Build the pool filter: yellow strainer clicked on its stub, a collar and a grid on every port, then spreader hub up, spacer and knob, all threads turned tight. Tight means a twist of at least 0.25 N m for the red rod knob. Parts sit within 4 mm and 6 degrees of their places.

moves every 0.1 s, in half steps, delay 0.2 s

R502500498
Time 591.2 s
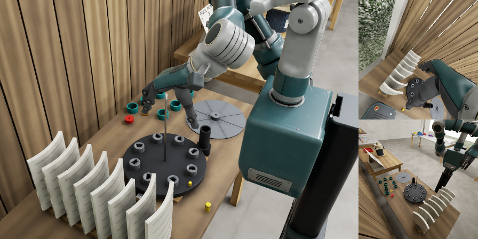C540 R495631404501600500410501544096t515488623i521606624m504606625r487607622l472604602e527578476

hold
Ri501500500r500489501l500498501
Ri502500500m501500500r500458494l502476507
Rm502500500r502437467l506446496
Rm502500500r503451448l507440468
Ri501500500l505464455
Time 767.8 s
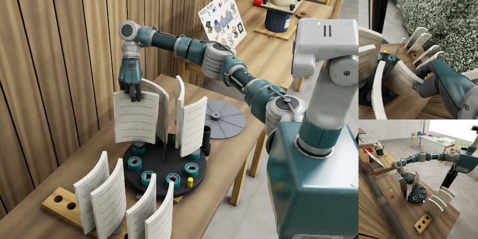C540 R465700511500600500505500400007t516534624i524555626m506556625r490543556l478542551e534654502

R498508498500500498500
R498508498
R498508498500500498500
R498508500
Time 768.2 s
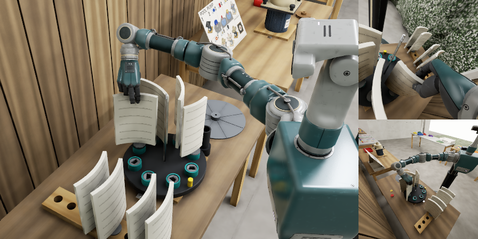C540 R464702512502600499505499400007t516534624i524555626m506556625r490543556l478542551e531655501

R498508498498500498500t509550465
R498506498
R500506498500500498500
R505496495500500500500
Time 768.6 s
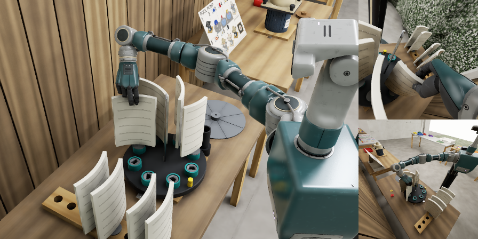C540 R463704512503600498505498400007t515534624i524555626m506556625r490543556l478542551e528655499

R503496495
hold
hold
hold
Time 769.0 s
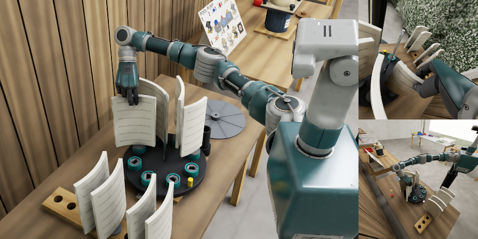C540 R463704512503600498505498400007t515534623i524555626m506556625r490543556l478542551e527656499

hold
R504498497502500498500t508544475i494476487m498479487
R504500497t503518494i498490496m499492496
R504498497500500500500t500499500i500501500m500501500
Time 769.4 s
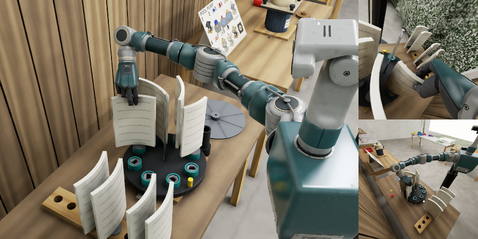C540 R463704512503600498505498400007t515534623i524555626m506556625r490543556l478542551e527656499

R504496497i500501500
R504484497t500499500i499502500m500501500
R503470495t500499500i500502500m500502500
R505448493t500497499i500505499m500505499r500499501l500500501
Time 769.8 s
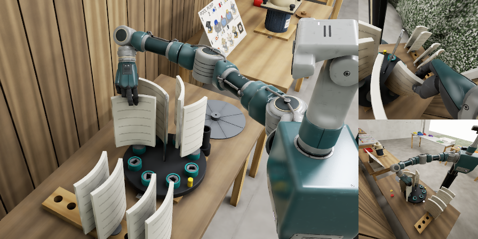C540 R463704513504600498505498400012t515531624i525558626m506558625r490543556l478542551e526655498

R508438488t500492500i500511500m500510500r500498504l501498503
R512444467500498500500i499510499l501497504
R520460442500494500500t500496501r500499506l500499504
R528480418500490502500i500502500m500502500r500499505l500500503
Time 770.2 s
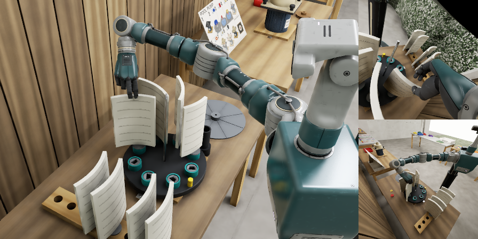C540 R463694511504600498505498400025t515526624i524566626m506566625r490541558l478540553e527652499

R535496398500488502500r500500504e553506525
R537506390500484500500l501500502e546502518
R535512388498482500500r500500502
R533512387498478500500t500501500l500500502
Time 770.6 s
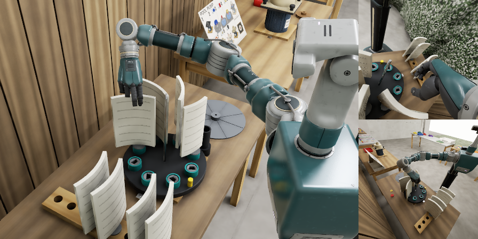C540 R469690493503600499513499401031t515523625i524570626m506569625r490540564l478540557e538653504

R533512387498474502500l500500501
R533510387498468502500
R533508389498466500500l501499501
R531508389498464500500e467504488
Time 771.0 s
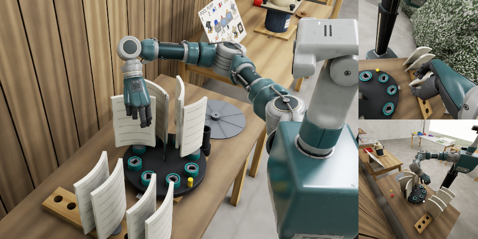C540 R475693470502600499530499405031t515524625i524570626m506569625r490540566l478540559e542654506

R531508391498462500500
R531508391498460502500
R533508390500462502500
R533508390500462500500
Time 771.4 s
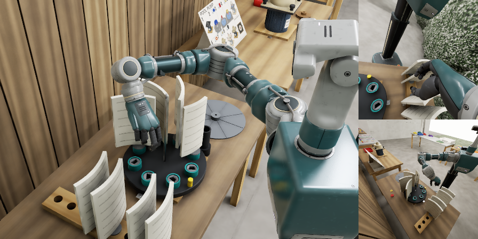C540 R482694447502600499555499416030t515524625i524570626m506569625r490540566l479539560e536655503

R531510391498462500500e436512461
R532512393498462500500
R532514397500462502500
R530522405500464502500
